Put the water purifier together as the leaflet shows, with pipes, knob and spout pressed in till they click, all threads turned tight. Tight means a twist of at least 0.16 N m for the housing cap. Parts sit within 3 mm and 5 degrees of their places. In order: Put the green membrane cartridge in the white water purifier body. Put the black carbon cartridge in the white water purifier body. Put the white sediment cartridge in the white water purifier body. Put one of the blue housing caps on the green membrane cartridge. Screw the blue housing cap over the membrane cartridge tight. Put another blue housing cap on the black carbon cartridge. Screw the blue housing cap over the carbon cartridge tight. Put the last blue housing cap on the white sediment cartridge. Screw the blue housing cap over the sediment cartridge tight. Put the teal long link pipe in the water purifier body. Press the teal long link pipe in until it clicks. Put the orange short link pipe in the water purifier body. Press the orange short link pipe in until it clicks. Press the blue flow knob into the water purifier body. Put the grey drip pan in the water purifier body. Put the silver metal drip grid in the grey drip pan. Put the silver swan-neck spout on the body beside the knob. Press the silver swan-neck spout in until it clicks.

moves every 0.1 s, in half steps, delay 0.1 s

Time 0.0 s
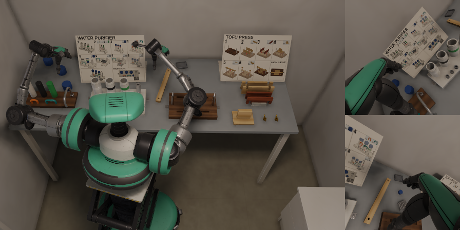C554 R484803566500600500529500596096t515488623i521606624m504606625r487607622l472604602e531784482 L364789546500600501470501404096t515512623i521394624m504394625r487393622l472396602e324799470

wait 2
Li501500500r500511501l500502501
Li502500500m501500500r500542494l502524507
Lm502500500r502564467l506554496
Li502500500r503552448l507561468
Lr502524456l504538454
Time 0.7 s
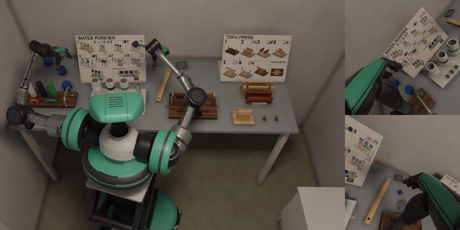C554 R484803566500600500529500596096t515488623i521606624m504606625r487607622l472604602e531784482 L364789546500600501470501404096t515512623i523395624m505394625r488436614l474422609e324799470

Ll502512463
Lr500500495l500500483
Lr500499495l501500494
Lr500499496
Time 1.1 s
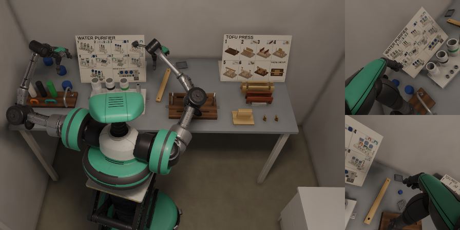C554 R484803566500600500529500596096t515488623i521606624m504606625r487607622l472604602e531784482 L363789546500600501470501404096t515512623i524395624m506394625r490460570l479461562e324799469

L502500501
L503502503500502500500
L505504506498506499500
L507506511498508499500
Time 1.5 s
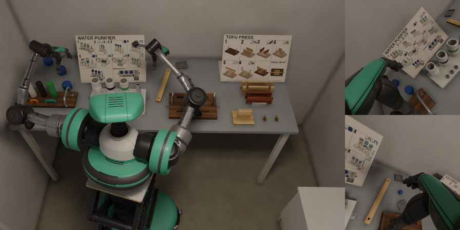C554 R484803567500600500529500596096t515488623i521606624m504606625r487607622l472604602e531784482 L364790546500600501470501405096t515512623i524395624m506394625r490460567l479461559e324799470

L509508513498510499500
Re501500498 L510510516498510499500e504500514
L512510516498512499500e504500514
L511510518498512499500e505496512
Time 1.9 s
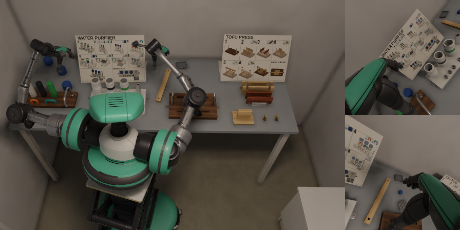C554 R484803567500600500529500596096t515488623i521606624m504606625r487607622l472604602e531784482 L365791549500600499464499407096t515512623i524395624m506394625r490460567l479461559e325798471

L511514518496514501500e505492512
Re498502501 L510512522498514499500e504494514
L510514522498516499500e505492512
L508512523500514500500e503488509
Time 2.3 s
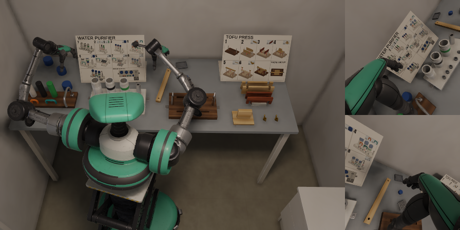C554 R484803566500600500529500596096t515488623i521606624m504606625r487607622l472604602e531785482 L367794552500600497456497410096t515512623i524395624m506394625r490460567l479461559e326797474

Re498504501 L504518522498514501500e503488509
Re499494498 L499518525498512501500e504486507
R500498500 L494516525499512502500e503484505
L487518523499510502500
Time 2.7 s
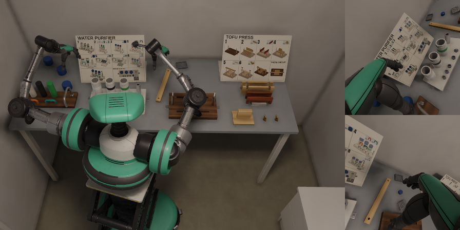C554 R484803567500600500529500596096t515488623i521606624m504606625r487607622l472604602e530785482 L368797557499600495447495415096t515512623i524395624m506394625r490460567l479461559e326794476

L481520521499510502500
L475516521502508501500e501494502
L469518520502506501500e500500500
L462518515e500506500
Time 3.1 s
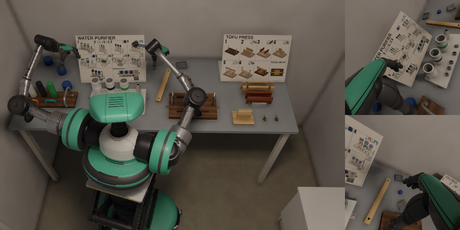C554 R484803567500600500529500596096t515488623i521606624m504606625r487607622l472604602e531784482 L364801562497600495442494419096t515512623i524395624m506394625r490460567l479461559e327791476

L456522514e500514500
L450522512502500501500e499522502
L446524511
L443522508502498501500
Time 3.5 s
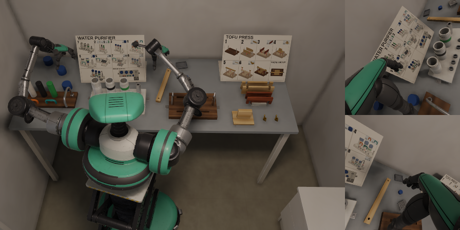C554 R484803566500600500529500596096t515488623i521606624m504606625r487607622l472604602e531784482 L356805565497600496441495420096t515512623i524395624m506394625r490460567l479461559e326794476

Re502498501 L442522505502496501500e490440459
L443524501502496499500e490486472
Re502500501 L437528500502496501500e486428450
L425534500504494499500
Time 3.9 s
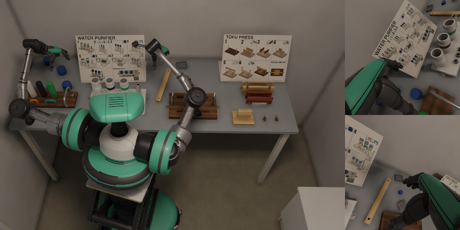C554 R484803566500600500529500596096t515488623i521606624m504606625r487607622l472604602e531785482 L347809566497600497442496419096t515512623i524395624m506394625r490460567l479461559e326796475

L415538499504492499500
Re502500501 L411538496504492499500e488438450
Re502500501 L423534493504492499500e491442455
Re502500501 L449526490e492446464
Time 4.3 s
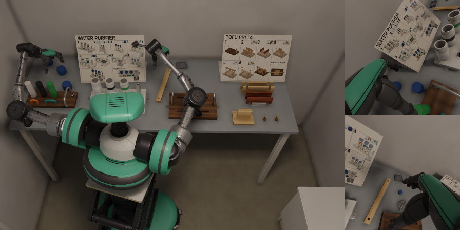C554 R484803567500600500529500596096t515488623i521606624m504606625r487607622l472604602e531785482 L336815566499600498444498417096t515512623i524395624m506394625r490460567l479461559e324796470

Re501500498 L473518494502496499500e496450472
Re501500498 L476516495e496450474
Re502500501 L480514496e496448478
Re502500501 L487510496e497448482
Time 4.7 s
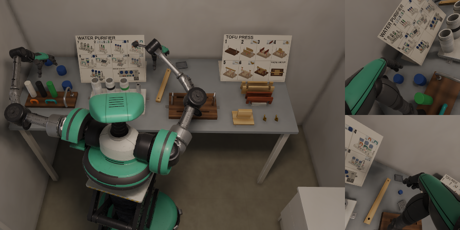C554 R484803566500600500529500596096t515488623i521606624m504606625r487607622l472604602e531784482 L328819565500600500447500415096t515512623i524395624m506394625r490460567l479461559e323796467

Re501500498 L492504498e497448482
Re501500498 L498500499500498500500e498446485
Le503514505
Re502500501 Le498446485
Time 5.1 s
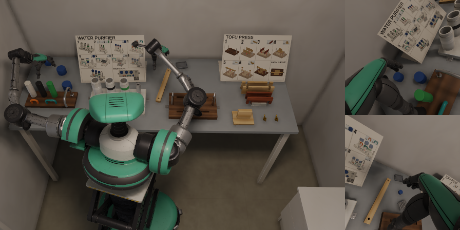C554 R484803566500600500529500596096t515488623i521606624m504606625r487607622l472604602e531784482 L326821565500600500447500415096t515512623i524395624m506394625r490460567l479461559e323796467

Re502500501 Le498440485
hold
hold
hold
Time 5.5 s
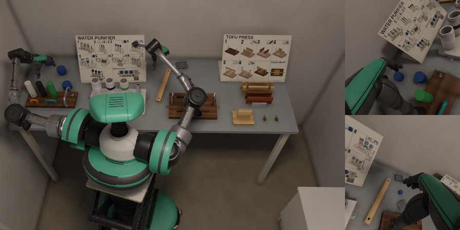C554 R484803567500600500529500596096t515488623i521606624m504606625r487607622l472604602e531784482 L326821565500600500448500415096t515512623i524395624m506394625r490460567l479461559e323796467

hold
L504500501
L508500502501502498500
L514498502
L518498503499502498500
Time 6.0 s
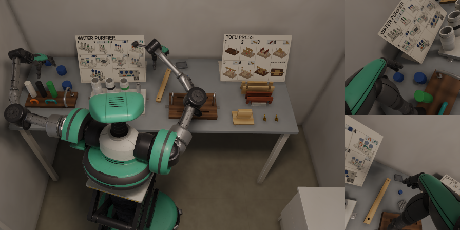C554 R484803566500600500529500596096t515488623i521606624m504606625r487607622l472604602e531784482 L327821565500600500447500415096t515512623i524395624m506394625r490460567l479461559e323796467

L524496505499502498500e501504509
Re498502501 L529494507499502496500e503508511
L535494509499504496500e503506511
L537488509e503500511
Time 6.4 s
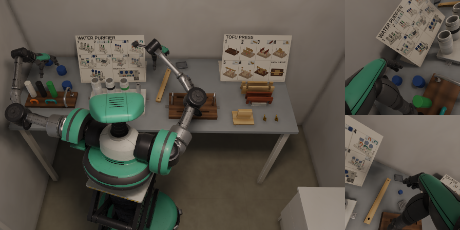C554 R484803566500600500529500596096t515488623i521606624m504606625r487607622l472604602e531785483 L331821566502600499446500416096t515512623i524395624m506394625r490460567l479461559e324797468

L540492506499504498500e505502512
Re498504501 L544486507499504498500e504504514
L548484508499504498500e506500514
Re501492496 L552478508501504498500e506496514
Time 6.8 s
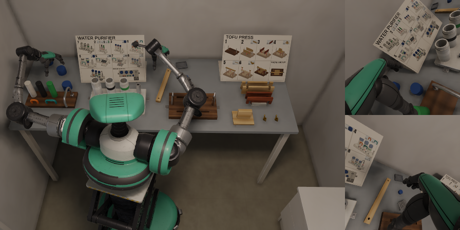C554 R484803566500600500529500596096t515488623i521606624m504606625r487607622l472604602e531785483 L339819567504600499444501417096t515512623i524395624m506394625r490460567l479461559e324798471

L551480503498504499500e506496514
L551474503500506500500e506494514
L552474501e506492514
L552470501500504500500e505488512
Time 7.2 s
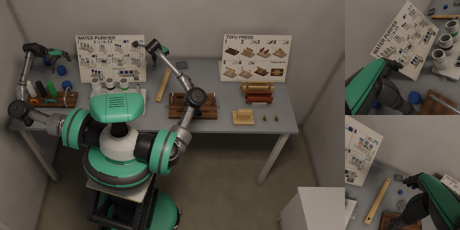C554 R484803566500600500529500596096t515488623i521606624m504606625r487607622l472604602e531785482 L349814568504600498441501419096t515512623i524395624m506394625r490460567l479461559e325797474

L549468496499502502500e505486510
L546466493501502502500
L543466490501500504500
L539464489501500504500
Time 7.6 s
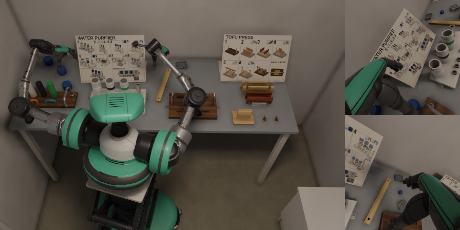C554 R484803567500600500529500596096t515488623i521606624m504606625r487607622l472604602e531784482 L359808568503600498440500420096t515512623i524395624m506394625r490460567l479461559e326794476

L535464488501498504500e503486505
L528466484501496504500e503488503
L524466482503496505500e501490502
L519470479500494506500e501494502
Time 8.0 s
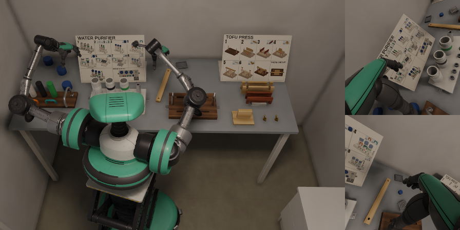C554 R484803567500600500529500596096t515488623i521606624m504606625r487607622l472604602e531784482 L366801565500600499441499419096t515512623i524395624m506394625r490460567l479461559e327792477

L515470479501492504500e500496500
L509472478501490504500e499498498
L503476476501490504500e497500495
L501478475501490504500e498502493
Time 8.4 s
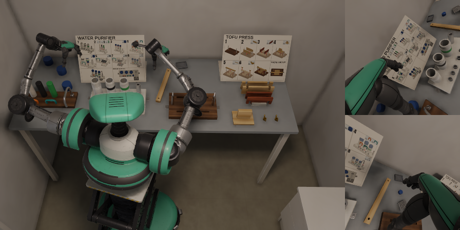C554 R484803567500600500529500596096t515488623i521606624m504606625r487607622l472604602e531784482 L369795561497600500445498416096t515512623i524395624m506394625r490460567l479461559e327791477

L499480477501490502500e496506493
L495484475502488501500e496508493
L492486477502488501500e495510490
L492488477500488500500e497510491
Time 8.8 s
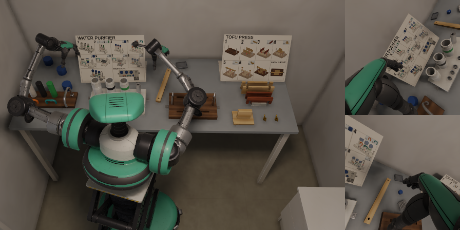C554 R484803566500600500529500596096t515488623i521606624m504606625r487607622l472604602e531784482 L369791556495600501452498413096t515512623i524395624m506394625r490460567l479461559e326792476

L492490477500488500500e496512493
L492494479501488498500e496514493
Re501502498 L491494481501490498500e486428424
Re502500501 L491496483499490498500e486424423
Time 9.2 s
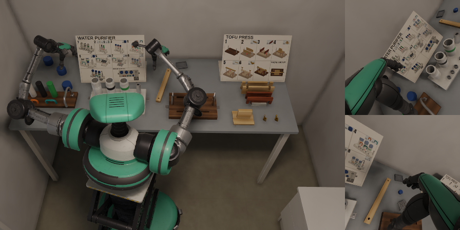C554 R484803566500600500529500596096t515488623i521606624m504606625r487607622l472604602e531785482 L367789552495600501459499409096t515512623i524395624m506394625r490460567l479461559e326794474

Re502500501 L491498481499490498500e487422421
Re502500501 L492494479499490498500e487428425
Re502500501 L495494484499492498500e491432434
Re502500501 L497498491499494498500e494438446
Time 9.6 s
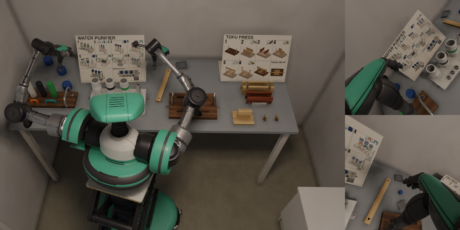C554 R484803566500600500529500596096t515488623i521606624m504606625r487607622l472604602e531785483 L366789548498600502465501406096t515512623i524395624m506394625r490460567l479461559e324794468

Re502500501 L497500495496494499500e493438448
L497500495496496499500e494438452
Re499498498 Le502508513
Re502500501 L499498498498498499500e496444457
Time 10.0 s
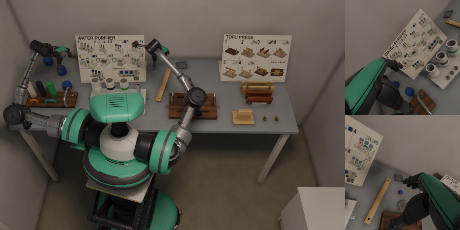C554 R484803567500600500529500596096t515488623i521606624m504606625r487607622l472604602e531784482 L365790547500600501468501405096t515512623i524395624m506394625r490460567l479461559e323794466

Le498450460
Le494434450
Le496434451
L501498498e496436451
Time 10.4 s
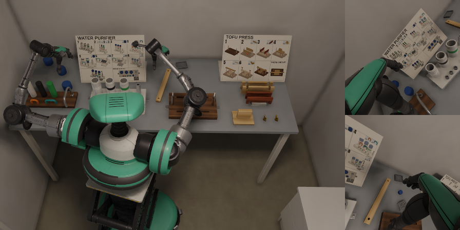C554 R484803567500600500529500596096t515488623i521606624m504606625r487607622l472604602e531784482 L365790547500600501469501405096t515512623i524395624m506394625r490460567l479461559e323795467

Le496436451
hold
hold
R534478471 L459524517500504500500t500497501i500506501m500503500
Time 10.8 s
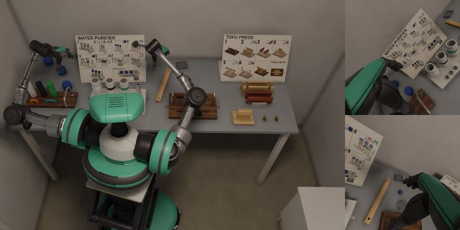C554 R484803566500600500529500596096t515488623i521606624m504606625r487607622l472604602e531784482 L365789546500600501469501405096t515512623i524395624m506394625r490460567l479461559e323795467

R569460440 L419552534500510500500t500491501i500512501m500509500
R596460419 L393568541500512500500t500488501i500514501m500512500
R600478413 L396570539500512500500t500488500i500512500m500512500
R605490411 L398578540500514500500t500489500i500511500m500512500
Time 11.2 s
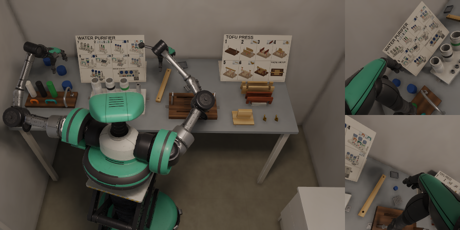C554 R495798557500600501529499596096t515488623i521606624m504606625r487607622l472604602e542784476 L352798552500600500464500407085t515504624i524406626m506402625r490460567l479461559e323797463

R605496411e555510452 L404586542500514500500t500487500i500511500m500512500e505536512
R605498411e581524408 L414594536502514501500t500486500i500510500m500512500
R605500411 L422606535502514501500t500495500i500505500m500505500
R607498409 L440622524499514502500t500497500i500503500m500505500
